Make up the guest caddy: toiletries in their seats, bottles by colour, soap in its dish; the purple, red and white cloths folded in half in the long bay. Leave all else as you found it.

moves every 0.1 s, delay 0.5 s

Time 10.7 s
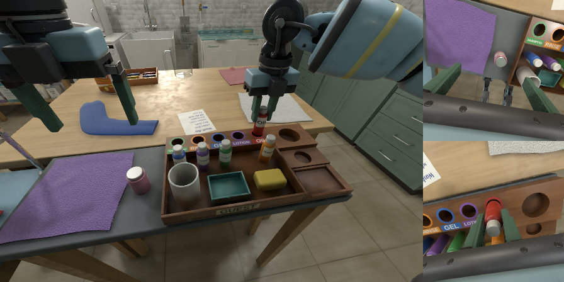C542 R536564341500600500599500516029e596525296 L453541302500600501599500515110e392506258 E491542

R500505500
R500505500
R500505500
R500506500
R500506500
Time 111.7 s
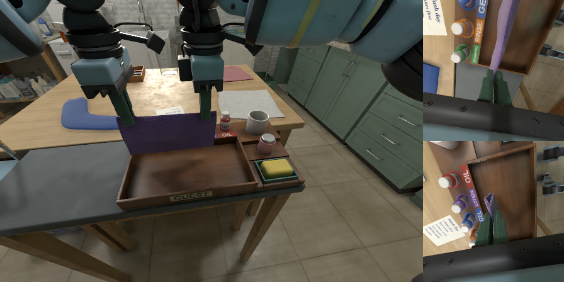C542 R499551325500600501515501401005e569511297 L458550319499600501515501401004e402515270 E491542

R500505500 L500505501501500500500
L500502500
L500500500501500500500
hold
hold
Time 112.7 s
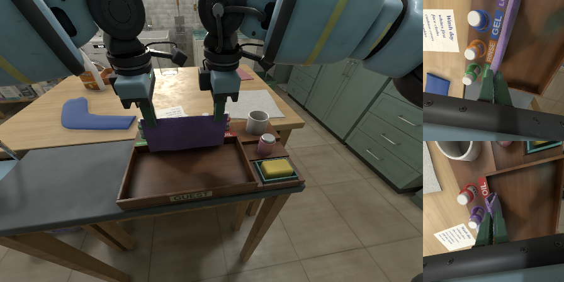C542 R506558333498600510515510402005e577515298 L465558327498600510515510402004e407518274 E491542

R502510490505500500500 L501509491505500501500e491499495
R502509489506500501500 L501510489506500500500e490498494
R502508489506500501500 L502509488506500501500e491500495
R502508489505500501500 L502509488505500501500
R503509489504500501500 L502509489504500501500
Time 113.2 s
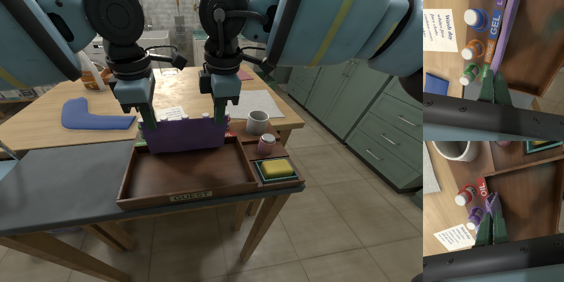C542 R506559332498599512515512402005e578514297 L465559326498599512515512402004e406519273 E491542

R502510488504500501500 L501509489504500501500
R502510489505501500500 L501509489505500501500
R502509489505500500500 L501509489505500500500
R502509489505500501500 L501509489505500500500
R503509489505500501500 L502510489505500501500
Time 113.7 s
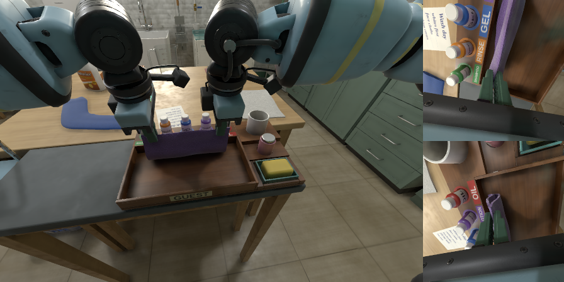C542 R507564326497598522515522404005e583514297 L466564320497597522514522404004e401519271 E491542

R503510489505500500500 L502510489505500501500
R502510489505500500500 L501510489504500501500
R502510489504500501500 L501510489504500501500
R502511490503500501500 L501511489504500501500
R502511490503500500500 L501511490503500501500
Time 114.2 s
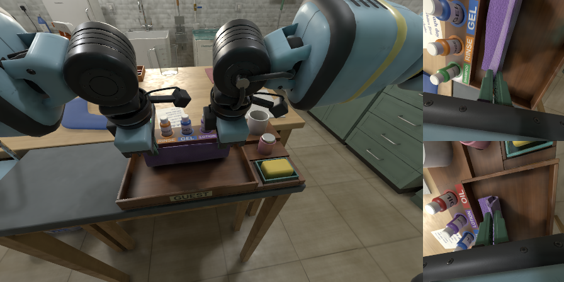C542 R508569320496595530514531406005e586515296 L467569314496595531514531406004e397520269 E491542

R502511490503500500500e499499500 L501511490503500501500e500500500
R502510491503500500500 L501510490503500501500e500499500
R502508492503500500500 L501509491503500500500
R502507493502500500500 L501507494502500500500
R501505496502501500500 L500505496
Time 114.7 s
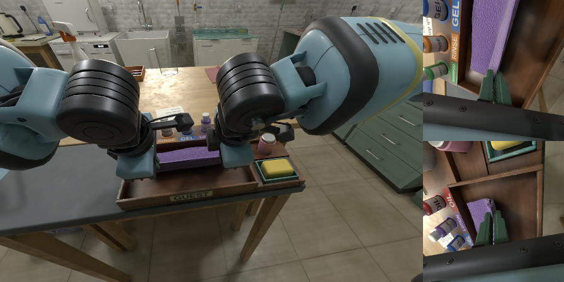C542 R509575314494592538514538409005e588516296 L468574308495592538514539409004e396522268 E491542

R501503498 L500502498501500501500
hold
hold
hold
R500500500500500500514 L499500500500500500514
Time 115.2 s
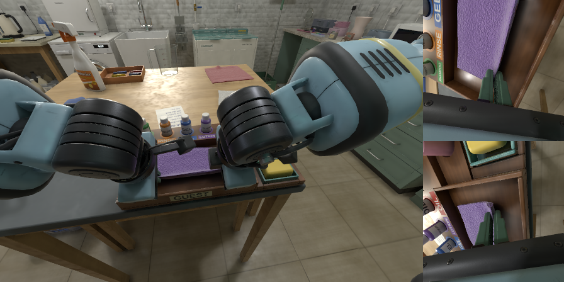C542 R509580310494590542514543411005e588517296 L469579303494590543514543411004e396523269 E491542

hold
hold
hold
hold
hold
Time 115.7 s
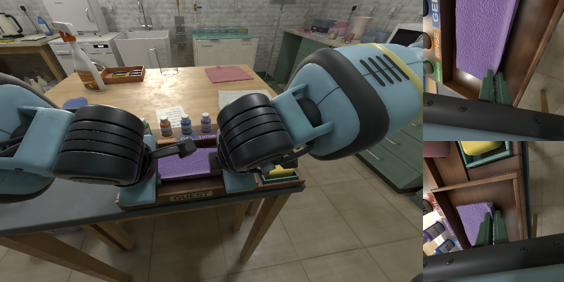C542 R509580309494590543513544411006e587517296 L469580303494590544513544411004e396523269 E491542

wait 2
R500497499 L501497499
R501493497500500500503 L501493497500500500503
R501488494 L501487494
R501484492 L501483492
R501480493499499500500 L501480493499500500500
R502478496498499500506 L501479495498500500506
R501481498494500499500 L500482498493500499500
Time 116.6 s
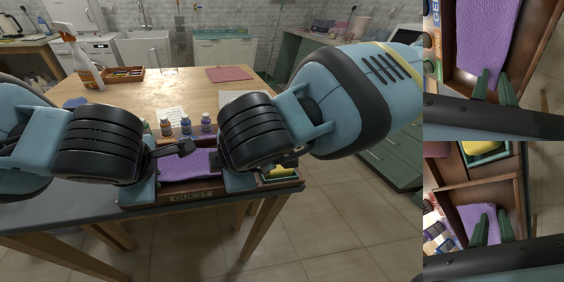C542 R510579309494590543513544411019e587517296 L469579302494590544513544411018e396523269 E491542

R501485499489501498505e501494497 L499484500489499499505
R500484501486500498500e500496498 L499483501487499498500
R501480502486500498505e499497499 L499481501486500498505
R501478503486500498500e496497500 L499479502486500498500
R501479503487500498505e495496500 L499479502486500497505
